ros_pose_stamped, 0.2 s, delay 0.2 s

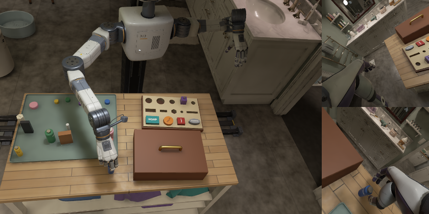R 746 -366 109, 0 0 -100, 100 9 0, 41, tips 14 19 124, 24 75 125, 6 75 125, -10 40 66, -21 39 60. L 400 391 299, 0 0 -100, -100 0 0, 96, tips 15 12 123, 21 -106 124, 4 -106 125, -13 -107 122, -28 -104 102. Base. Camera 1244 -475 1153, -55 32 -77, 33 93 15
right_pose: {position: {x: 0.7459, y: -0.3657, z: 0.1093}, orientation: {x: -0.675, y: -0.738, z: 0.002, w: 0.000}}
right_gripper: {position: 0.0413}
right_thumb: {thumb_x: 0.0144, thumb_y: 0.0186, thumb_z: 0.1242}
right_index: {index_x: 0.0237, index_y: 0.0747, index_z: 0.1250}
right_middle: {middle_x: 0.0064, middle_y: 0.0750, middle_z: 0.1254}
right_ring: {ring_x: -0.0101, ring_y: 0.0403, ring_z: 0.0658}
right_little: {little_x: -0.0214, little_y: 0.0393, little_z: 0.0600}
left_pose: {position: {x: 0.4000, y: 0.3910, z: 0.2991}, orientation: {x: 0.707, y: -0.707, z: 0.000, w: 0.001}}
left_gripper: {position: 0.0960}
left_thumb: {thumb_x: 0.0151, thumb_y: 0.0120, thumb_z: 0.1231}
left_index: {index_x: 0.0211, index_y: -0.1057, index_z: 0.1242}
left_middle: {middle_x: 0.0040, middle_y: -0.1062, middle_z: 0.1253}
left_ring: {ring_x: -0.0125, ring_y: -0.1069, ring_z: 0.1215}
left_little: {little_x: -0.0281, little_y: -0.1044, little_z: 0.1022}
base: {forward: 0.0000, left: 0.0000, turn_left: 0.000}

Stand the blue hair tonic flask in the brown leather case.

right_pose: {position: {x: 0.7463, y: -0.3654, z: 0.0868}, orientation: {x: -0.678, y: -0.735, z: -0.002, w: -0.003}}
right_gripper: {position: 0.0419}
right_thumb: {thumb_x: 0.0145, thumb_y: 0.0186, thumb_z: 0.1242}
right_index: {index_x: 0.0238, index_y: 0.0755, index_z: 0.1250}
right_middle: {middle_x: 0.0064, middle_y: 0.0757, middle_z: 0.1255}
right_ring: {ring_x: -0.0102, ring_y: 0.0402, ring_z: 0.0657}
right_little: {little_x: -0.0208, little_y: 0.0386, little_z: 0.0597}
left_pose: {position: {x: 0.4002, y: 0.3911, z: 0.2988}, orientation: {x: 0.707, y: -0.707, z: 0.000, w: 0.001}}
